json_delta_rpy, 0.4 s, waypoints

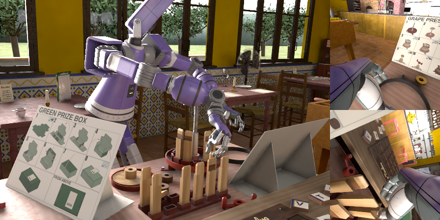R 671 -266 199, -19 -53 -83, 94 -33 0, 26, tips 15 26 124, 24 67 125, 6 66 126, -10 40 66. L 502 299 133, 29 -50 -82, -87 -50 0, 68, tips 15 -5 125, 24 -88 125, 6 -88 125, -10 -41 65. Base. Camera 1192 -1328 616, -56 80 -22, 82 58 3

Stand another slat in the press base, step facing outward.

{"right": {"position": {"x": 0.6, "y": 0.8, "z": -31.9}, "rotation": {"roll": 0.0, "pitch": -0.1, "yaw": 0.0}, "grip": 0.14, "thumb": {"thumb_x": 0.0, "thumb_y": 4.8, "thumb_z": 0.0}, "index": {"index_x": 0.0, "index_y": -7.0, "index_z": 0.0}, "middle": {"middle_x": 0.0, "middle_y": -8.5, "middle_z": 0.0}, "ring": {"ring_x": 0.0, "ring_y": -0.5, "ring_z": -0.1}}, "left": {"position": {"x": 0.1, "y": -0.1, "z": -0.1}, "thumb": {"thumb_x": 0.1, "thumb_y": 0.4, "thumb_z": 0.0}, "index": {"index_x": 0.0, "index_y": -0.2, "index_z": 0.0}, "middle": {"middle_x": -0.1, "middle_y": -0.5, "middle_z": 0.0}, "ring": {"ring_x": 0.0, "ring_y": 0.0, "ring_z": -0.3}}}
